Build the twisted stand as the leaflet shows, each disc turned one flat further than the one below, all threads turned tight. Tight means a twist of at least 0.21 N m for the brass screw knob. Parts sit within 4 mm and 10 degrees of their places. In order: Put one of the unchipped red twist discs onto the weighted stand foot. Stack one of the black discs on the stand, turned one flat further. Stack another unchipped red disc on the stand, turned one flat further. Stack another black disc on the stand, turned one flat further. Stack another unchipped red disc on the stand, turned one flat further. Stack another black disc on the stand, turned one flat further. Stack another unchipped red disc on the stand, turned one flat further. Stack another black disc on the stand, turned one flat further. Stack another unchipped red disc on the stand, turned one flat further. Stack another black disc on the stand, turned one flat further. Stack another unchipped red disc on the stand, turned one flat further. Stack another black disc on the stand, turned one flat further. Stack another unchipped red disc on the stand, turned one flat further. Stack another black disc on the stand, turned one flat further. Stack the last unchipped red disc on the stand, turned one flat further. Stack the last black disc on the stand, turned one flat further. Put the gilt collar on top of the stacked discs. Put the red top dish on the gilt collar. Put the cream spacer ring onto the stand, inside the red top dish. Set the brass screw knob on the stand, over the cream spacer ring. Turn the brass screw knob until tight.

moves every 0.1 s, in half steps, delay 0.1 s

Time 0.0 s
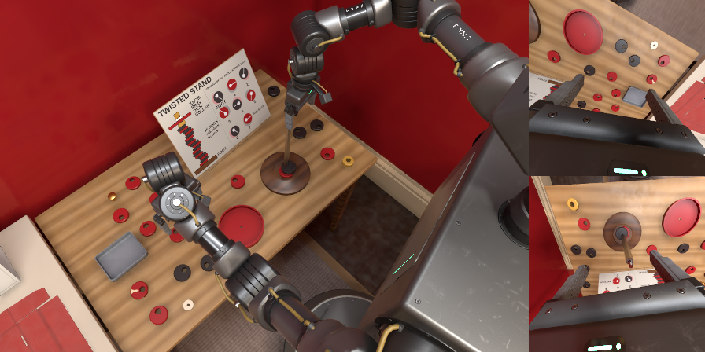C559 R527718436500600500441500420110e582624440 L447723355500600500440500420110e496690300

hold
L498498500
L491496506501506506500
L478488514502514514500
L465480522506524521500
L453470532507534529500
L442462542506544535500
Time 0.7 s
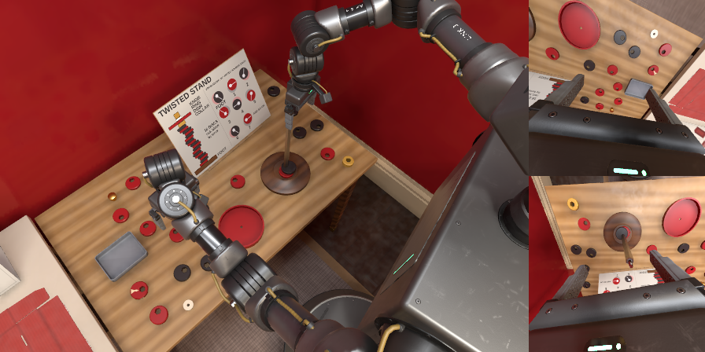C559 R527718436500600500441500420110e582624440 L441721359489599503431495427110e492688299

L436454550503554542500
L435448558502562548500
L438446562499572553500e447472477
L444448562493582554500
L452454561485588555500
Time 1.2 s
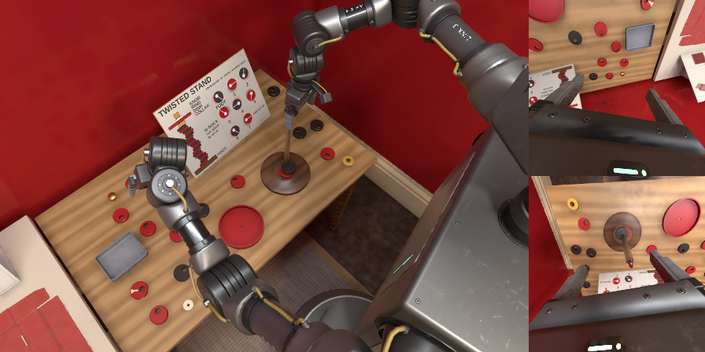C559 R527718436500600500441500420110e582624440 L425708373456588519412462471110e479680295

L461464553479592556500
L470482540471596554500
L475504519464598549500e436448456
L477524494457596542500e435442454
L475544464449592535500e439440450
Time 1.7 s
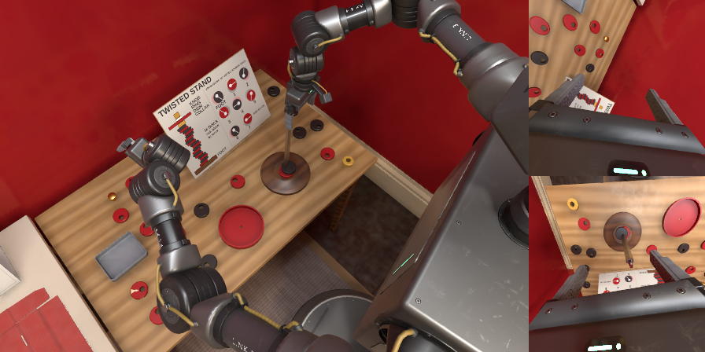C559 R527718436500600500441500420110e582624440 L417704383445572542448431550110e462667286

L474558433446590528500e444440447
L471568402444582518500e447436442
L468572372443574508500e453438441
L466568348443566502500e460442442
L466560329446558493500e465444441
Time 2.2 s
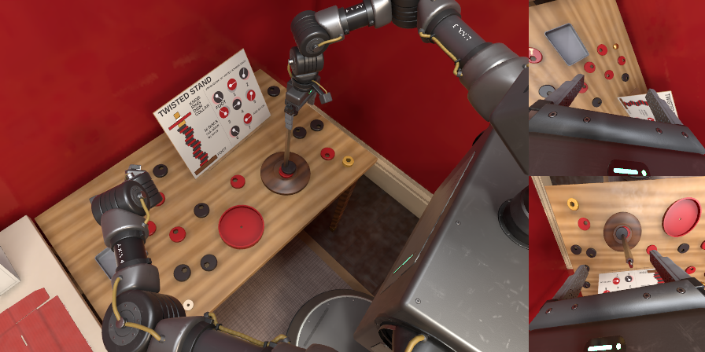C559 R527718436500600500441500420110e582624440 L410720360462584539514463592110e450652271

L469548321449550488500e472446442
L475536320457540483500e476450443
L484524326462532480500e479456451
L490514337468524477500e488462451
L496504359474518478500e491468461
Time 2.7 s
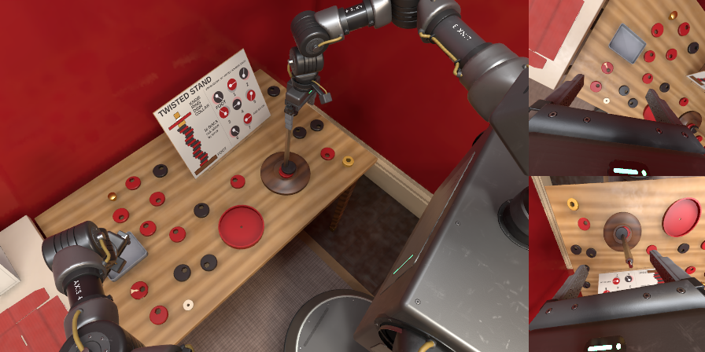C559 R527718436500600500441500420110e582624440 L404730316484598514547495588110e444640256

L500500380479514481500e493470471
L504498404483510485500
L504496430490506488500
L503496457495502493500
L503498479
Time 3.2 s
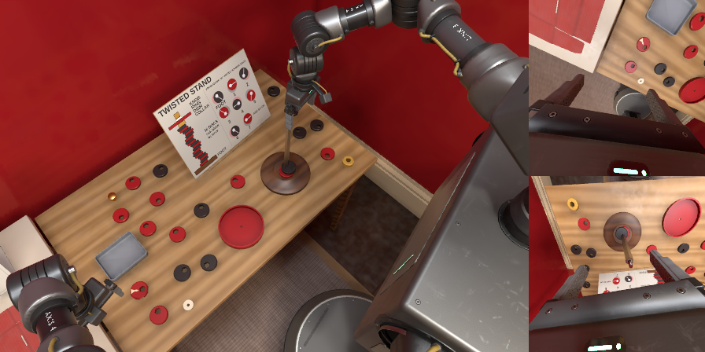C559 R527718436500600500441500420110e582624440 L404730290499600501555500584110e443635249

L501500494498500498500
hold
hold
hold
R505492495
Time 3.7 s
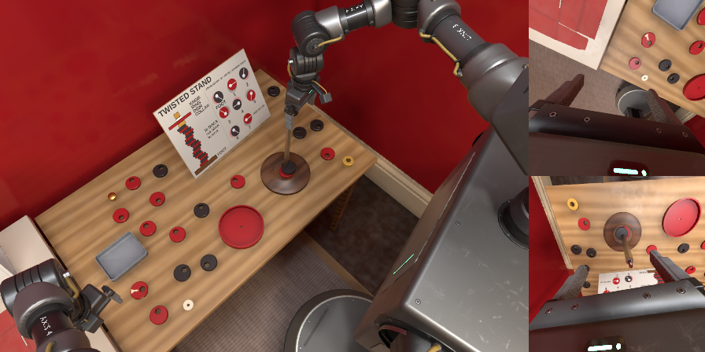C559 R527718436500600500441500420110e582624440 L404730289500600500555500584110e443635250

R512484490
R526472483
R537462479
R539460477e536466510
R535464480e527458505
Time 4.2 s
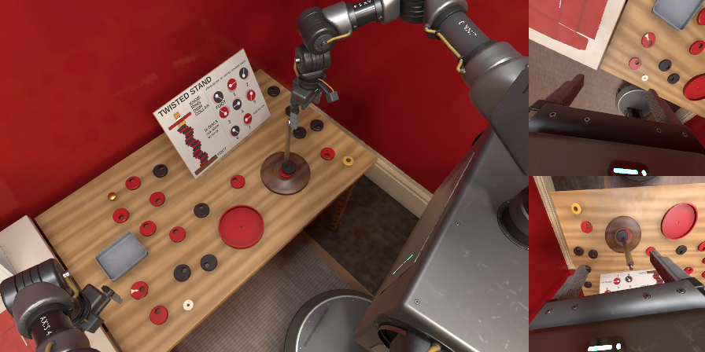C559 R533712432500600500441500420110e589619442 L404730289500600500555500584110e443635250

R526472483e519468503
R514482489
R507494495
R502498500
hold
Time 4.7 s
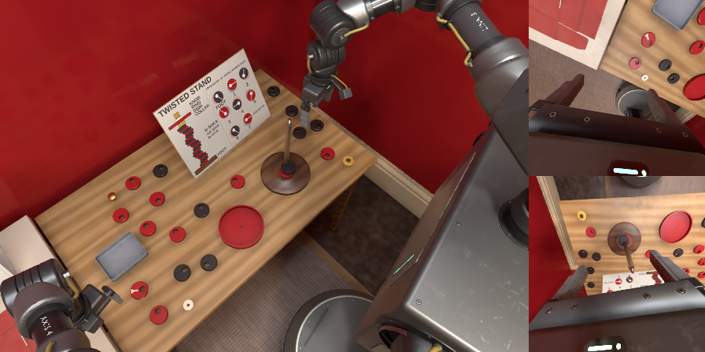C559 R537707429500600500441500420110e592615443 L404730289500600500555500584110e443635250

hold
hold
B503500496
B513500483
B527499466
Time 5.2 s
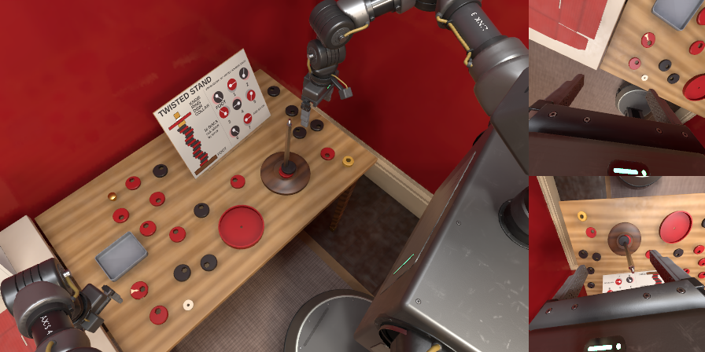C559 R538707430500600500440500420110e593615444 L403729291500600500556500583110e441635254

R497506509 L496504513 B539498451
R496510515 B547498441
B552497437
B551497437
B544498444
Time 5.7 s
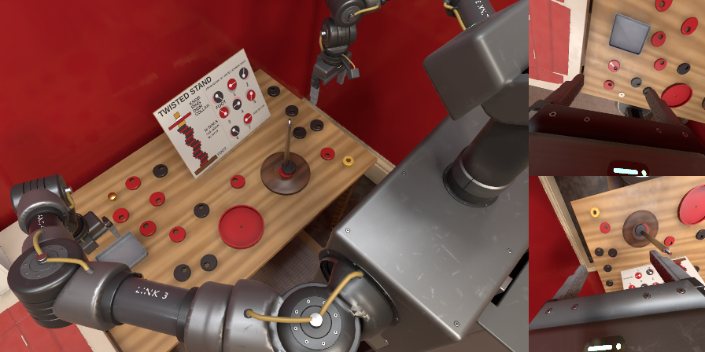C559 R550708455500600500425500434110e609615457 L390730347500600500572500570110e418635305

B534498457
B522499472
B510500489
R497494492 L500498488
hold
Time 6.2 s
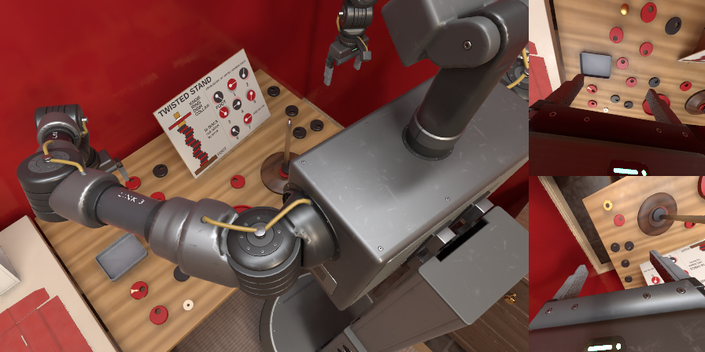C559 R560708467500600499418500443110e615615461 L388730378500600499579500561110e412635327

L499498494
hold
hold
hold
R500506498e500506500 L500506498e500506500
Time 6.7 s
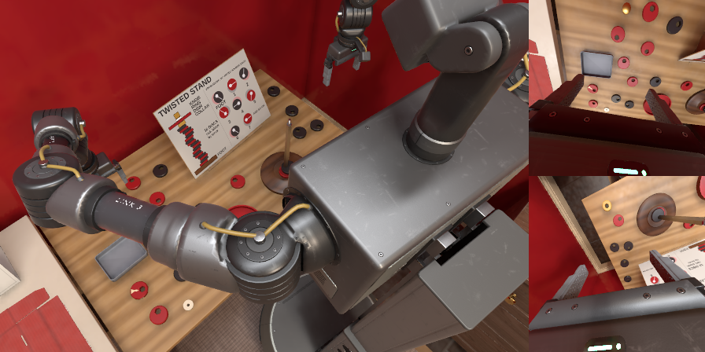C559 R560707466500600500418500443110e615615461 L388730376500600500579500561110e412635326

R499514496e500516500 L499516496e500516500
R500526498e500528500 L499528496e500530500
R500538500e500538500 L500538500e500538500
R500550502e500546500 L500550502e502544502
R500550502e498546500 L500550502e503546504
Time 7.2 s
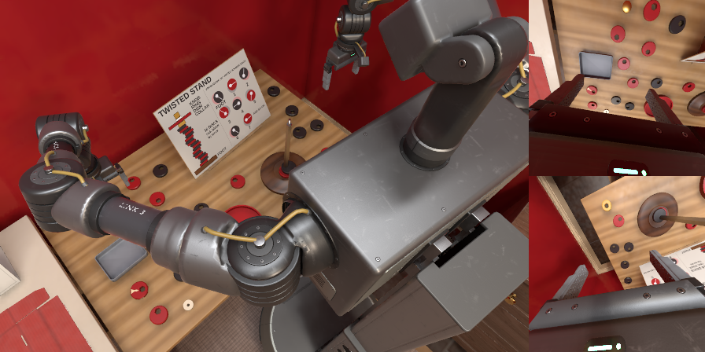C559 R560714466500600500418500443110e615623461 L388736376500600500579500561110e412643327

R500538500e500536500 L500536502e500536502
R500534498e500536500 L500534500e500536500
R500536498e500538500 L502538498e500540500
R500536500e500536500 L500536498e500536500
R500532500e500532500 L500532500e498532498
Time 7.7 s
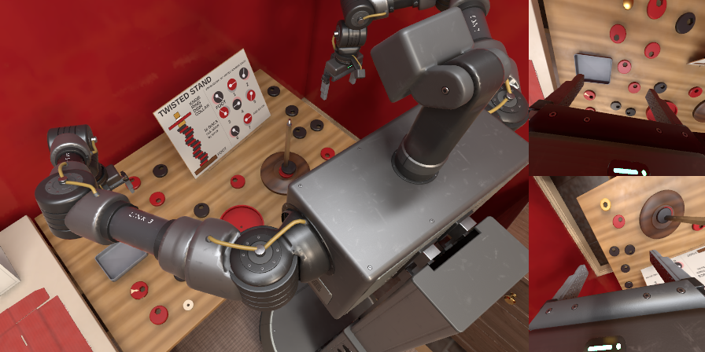C559 R560724466500600500418500443110e615632461 L388747376500600500579500561110e413653327

R502540500e500540500 L500540500e498540500
R502542500e502544500 L500542500e500544500
R500540500e500542500 L500540500e500542500
R500540500e500540500 L500540500e500540500
R500540500e500540500 L500540500e500540500
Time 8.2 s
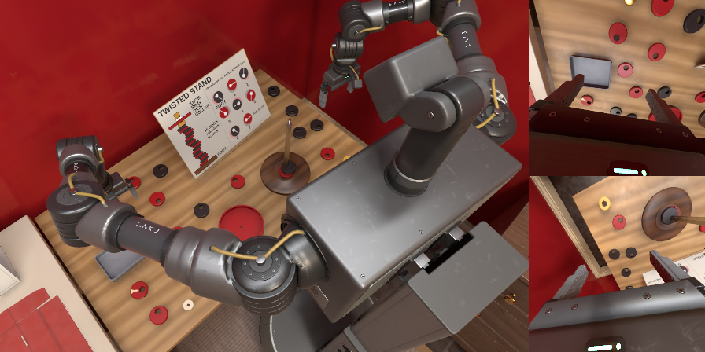C559 R560734466500600500418500443110e615643461 L388757376500600500579500561110e413663327

R500542500e500542500 L500542500e500542500
R500542500e500542500 L502542500e500542500
R500536500e500538500 L502536500e500536500
R500532500e500532500 L500532500e500532500
R500534500e500534500 L500534500e500534500
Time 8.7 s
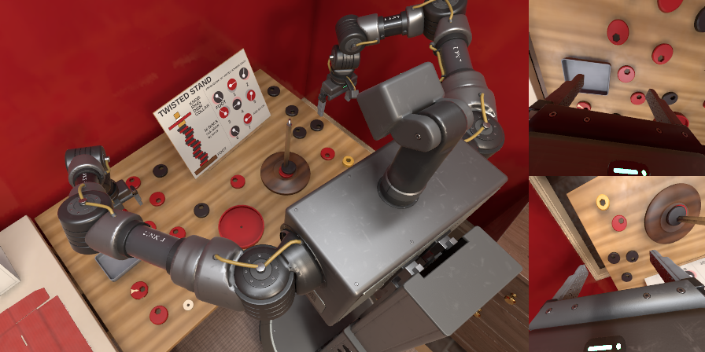C559 R560744466500600500418500443110e615653461 L388767376500600500579500561110e413673327

R500538498e500538500 L500538500e500538500
R500540500e500540500 L500538500e500540500
R500536500e502536500 L500536500e500536500
R500532500e502534500 L500534500e500534498
R502528500e502532500 L500528500e497534496
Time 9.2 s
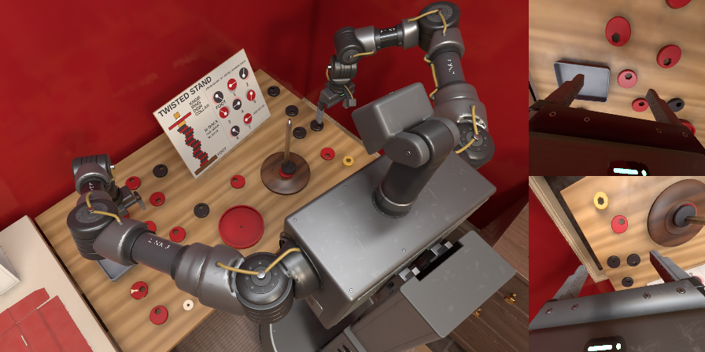C559 R560754466500600500418500443110e615662461 L388777376500600500579500561110e413682327

R502520500e502524500 L500518498e497526496
hold
hold
hold
hold
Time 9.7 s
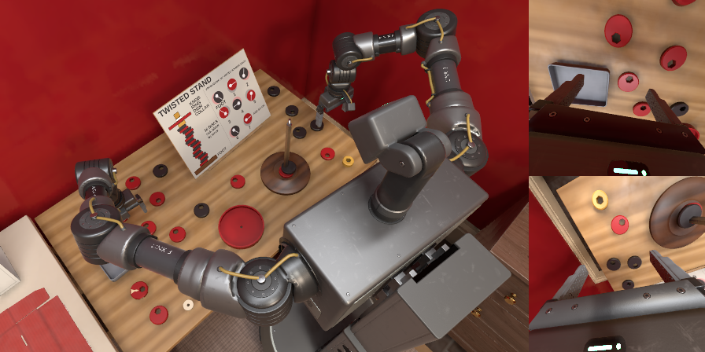C559 R560757466500600500418500443110e615665461 L388780376500600500579500561110e412686326

L500502500
L500502500500500500466
L500492500
L500478500
L500464500
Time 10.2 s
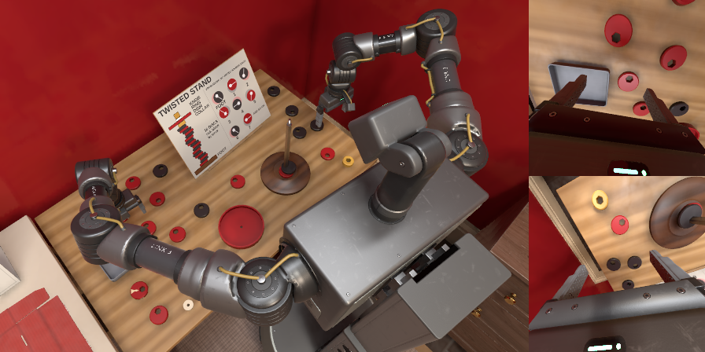C559 R560757466500600500418500443110e615665461 L388778376500600500579500561087e412684326

L498458502502500502500
L476474524514500510500
L446502554526500520500
L430528565533500525500
L432536563535500526500
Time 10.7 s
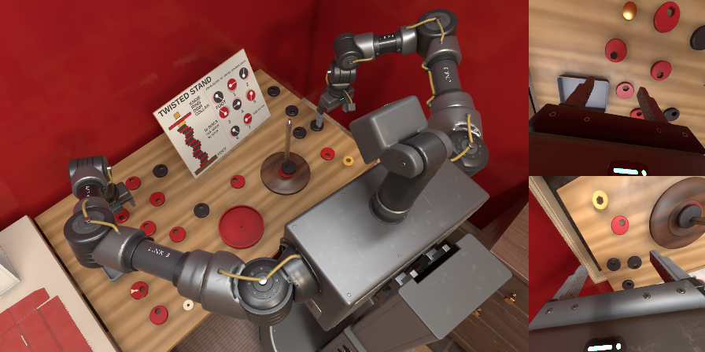C559 R560757466500600500418500443110e615665461 L379775385489598515579500561076e411684323

L449540543530500523500
L472542525524500520500
L488542510517500513500
L496536503
L498524500
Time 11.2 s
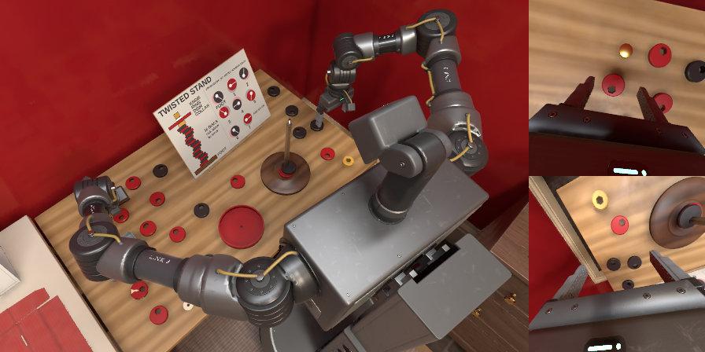C559 R560757466500600500418500443110e615665461 L372785391476592531579500561076e411693319

hold
hold
hold
hold
hold
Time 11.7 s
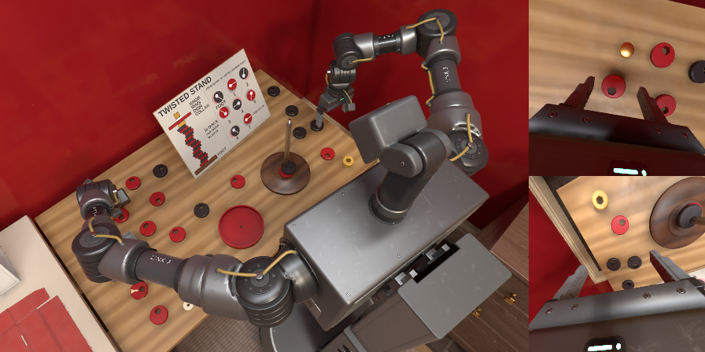C559 R560757466500600500418500443110e615665461 L372786391475592532579500561076e411694319

L498508500502496502500
L496518501502492502500
L496534501500488500500
L498546500500488500500
L500548500500492500500
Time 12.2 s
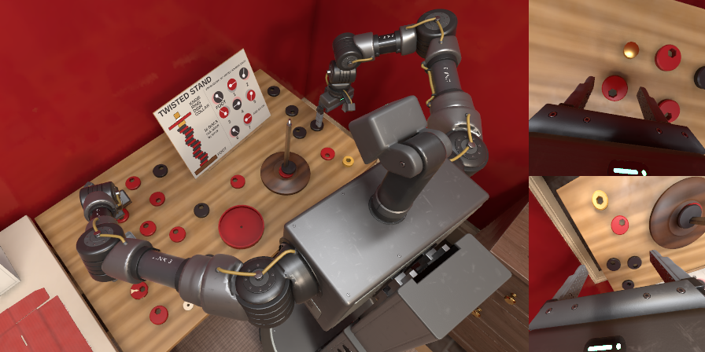C559 R560757466500600500418500443110e615665461 L371792391473591530575500567076e413698321

L498542500
L500528500
L500518498
hold
hold
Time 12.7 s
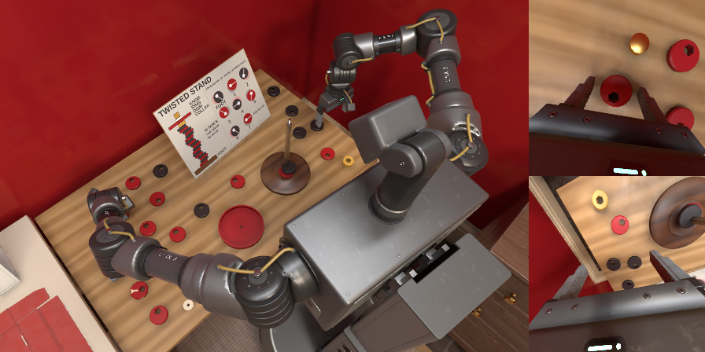C559 R560757466500600500418500443110e615665461 L371799391472591530574500568076e416703324

hold
L500500500500500500460
L500500500500500500460
L502500500500500500460
L502500500500500500460
L500500500500500500490
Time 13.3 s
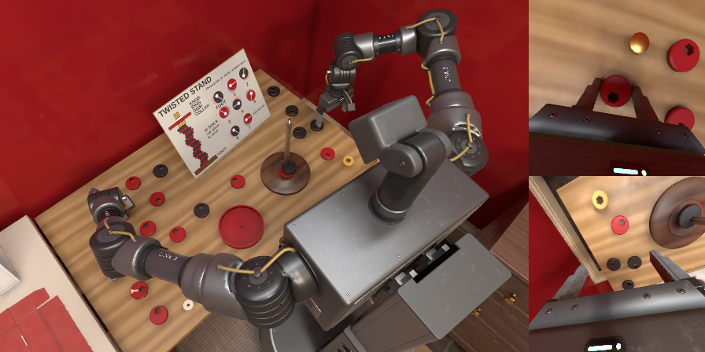C559 R560757466500600500418500443110e615665461 L371799391472591530574500568054e416703324

L500500500500500500490
L502496498500500500490
L505486495
L511470494
L523454492
L542440497500504500500
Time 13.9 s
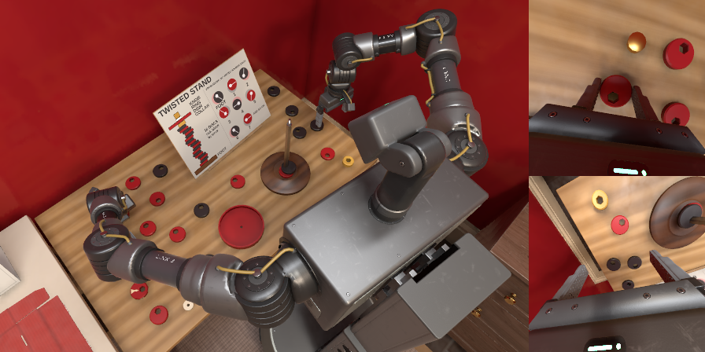C559 R560757466500600500418500443110e615665461 L373794390472591530574500568054e413699319

L564430507500508500500
L585428522500512500500e484450489
L597430532500512498500e490454504
L604434537498514498500
L604438539498516498500
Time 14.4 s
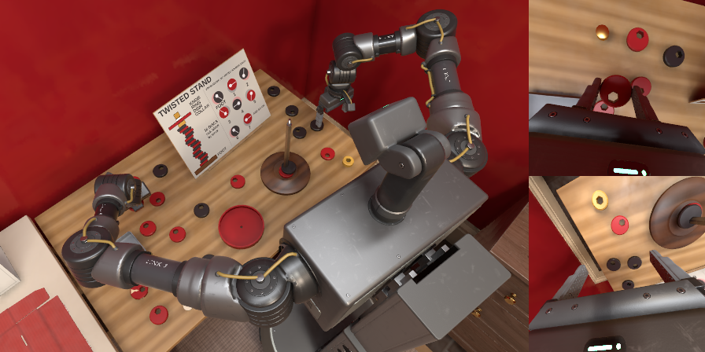C559 R560757466500600500418500443110e615665461 L394776395475591533580500560054e409688316

L606442540500520498500
L606442540500522500500
L608442540500522500500
L610442540500524500500
L612444536498526498500
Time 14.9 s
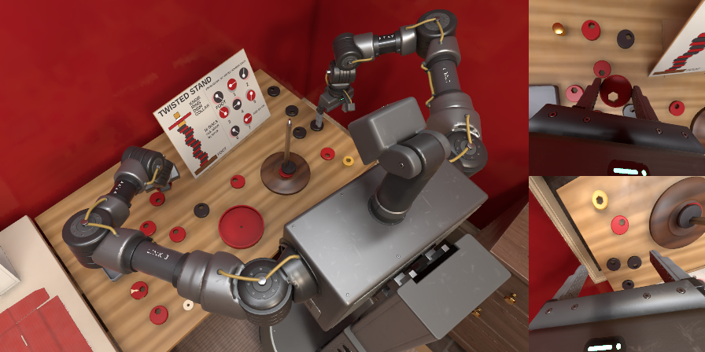C559 R560757466500600500418500443110e615665461 L421761406481591537589500545054e411681325

L611444534498528498500
L613442531500528498500e524458557
L614444527500530500500e526460558
Re502498500 L614444523498532500500e530462556
L614444523500534500500e534460555
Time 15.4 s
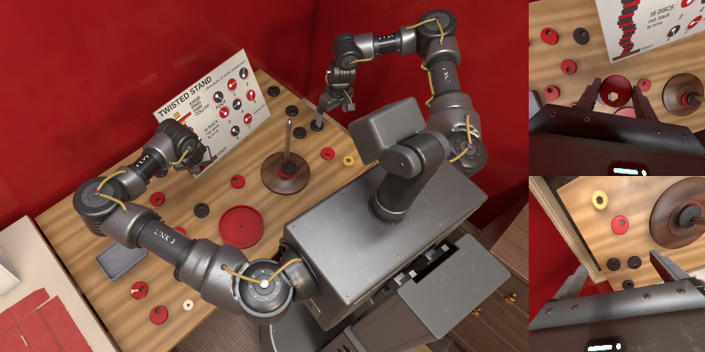C559 R560757466500600500418500443110e615665461 L450747413491591540598500520054e418672340

L612442523500536500500e538452554
L611440521500538500500e541438552
L613440519498540498500e545438549
L611438519500540498500e547450547
L609438522500542500500e551456546
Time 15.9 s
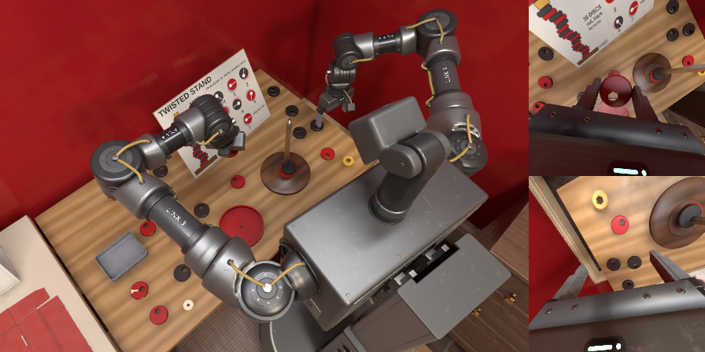C559 R560757466500600500418500443110e615665461 L479732419505591540599500487054e429658353

L609436522500542500500
L609438522500540500500
L612438523500540498500
L603446521500536498500
L586460518500530500500
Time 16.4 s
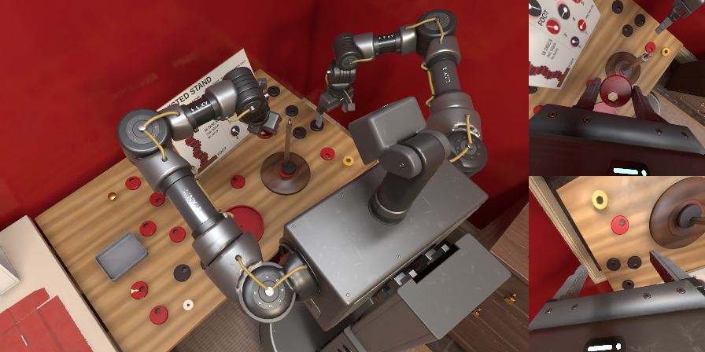C559 R560757466500600500418500443110e615665461 L506716424519591536588500453054e444648365

L561480512500520500500
L534500506500510500500
L513510502
L502514500
L500512500
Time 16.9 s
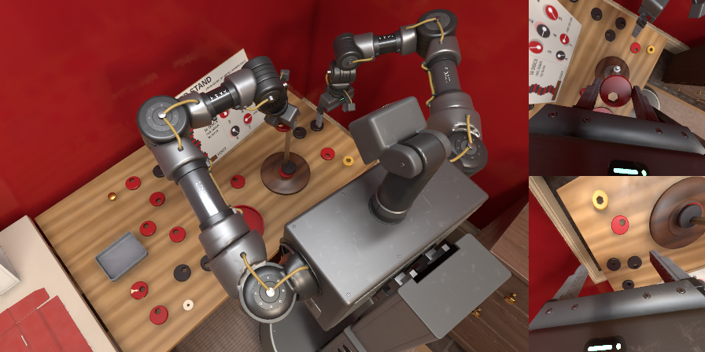C559 R560757466500600500418500443110e615665461 L515715426522592534583500445054e450647369

hold
hold
hold
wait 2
L498500498
L498498498
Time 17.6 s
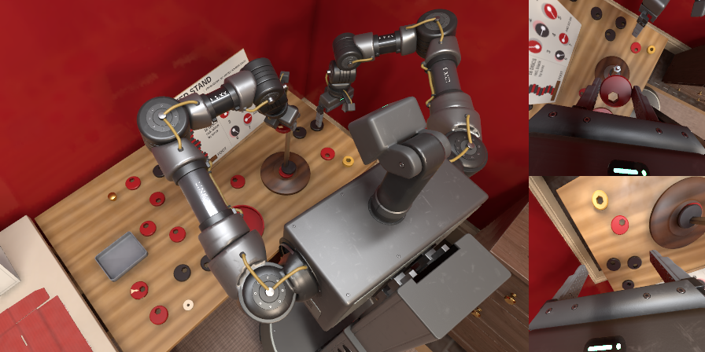C559 R560757466500600500418500443110e615665461 L515716426522591534583500445054e450648369

hold
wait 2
L503500506
L508500513
L519502527
L527502538
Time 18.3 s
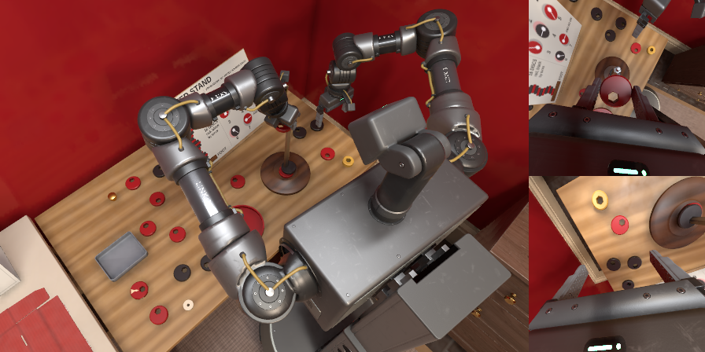C559 R560757466500600500418500443110e615665461 L516716428522592534583500445054e452648370

L530506542502498500500
L525508536
L517508526
L511504516
hold
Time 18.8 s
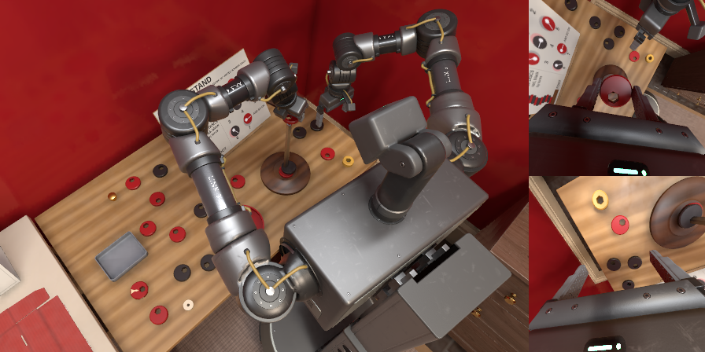C559 R560757466500600500418500443110e615665461 L522718437522591534584501445054e460649375

hold
hold
L498500498500504500500
L491498495500514500500
L484496491498526498500
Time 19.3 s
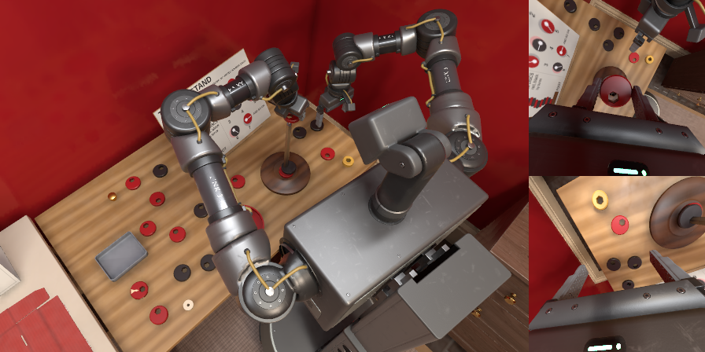C559 R560757466500600500418500443110e615665461 L521718437524591533580501440054e459650375

L475494486498540498500
L469494483500548500500
L468494481500554500500
L473494482500548500500
L478494488500540500500
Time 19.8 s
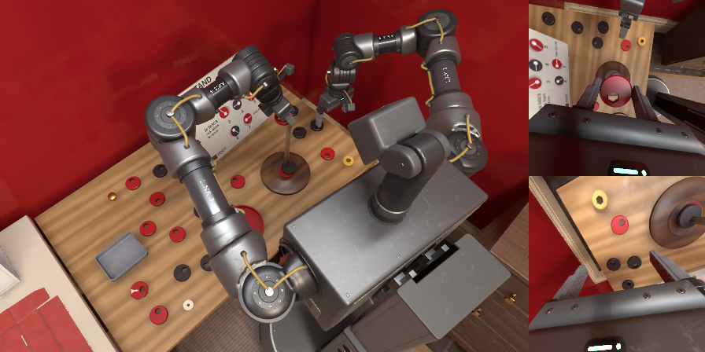C559 R560757466500600500418500443110e615665461 L515716433535591521552500415054e451649370

L484496491500528500500
L489498494500516500500
L493498497500508500500
hold
hold
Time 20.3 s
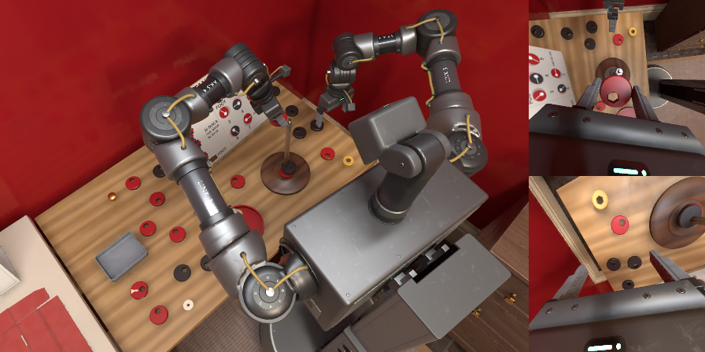C559 R560757466500600500418500443110e615665461 L512716432538591516539500408054e450648369

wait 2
L506502501
L515502504
L530504507
L541506511
L545508513500502500500
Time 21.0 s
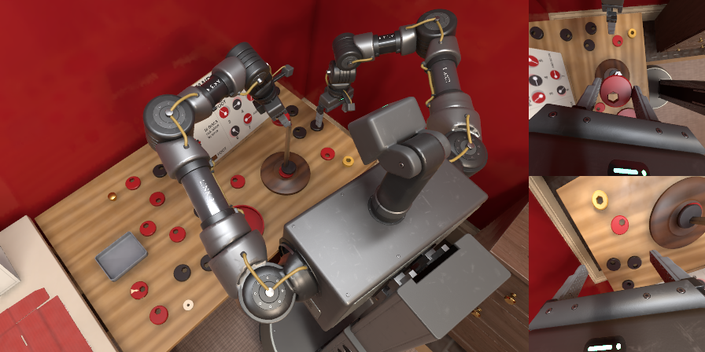C559 R560757466500600500418500443110e615665461 L516717433538591516539500408054e454648372

L541506511
L530504507
L519502503
hold
L502500500
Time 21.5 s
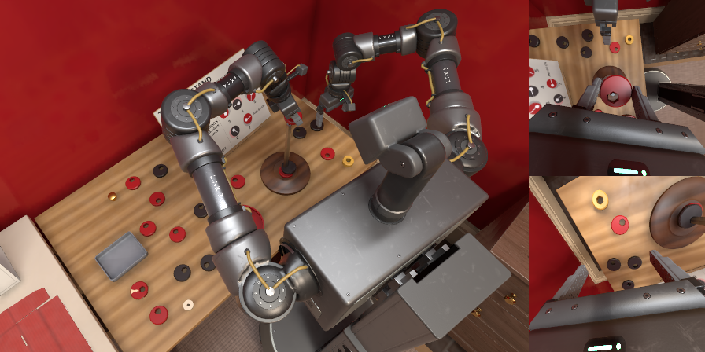C559 R560757466500600500418500443110e615665461 L524718435538591516538500408054e460649375

hold
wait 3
L500504500
L500508500
L500512500
L500512500
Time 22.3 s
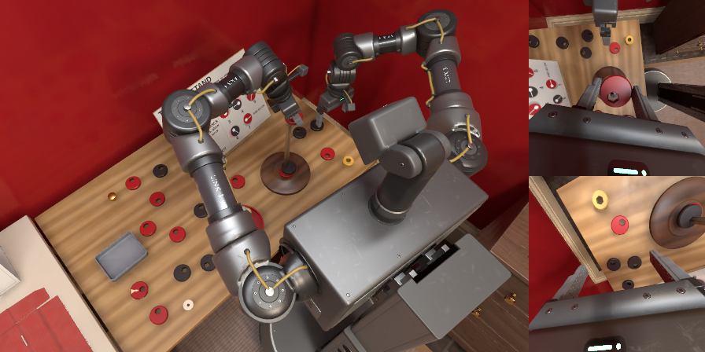C559 R560757466500600500418500443110e615665461 L524719435538591516538500408054e460650375

L500512498
L500512498
L500512498
L500512500
L500512500
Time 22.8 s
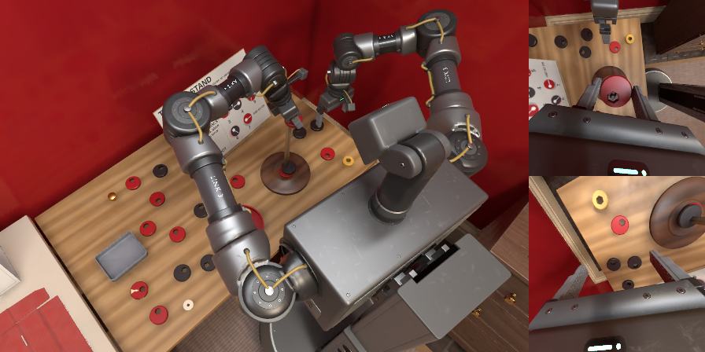C559 R560757466500600500418500443110e615665461 L524722435538591516538500408054e459652376

L500512500
L500508500
L500506500
L500506498
L500506498
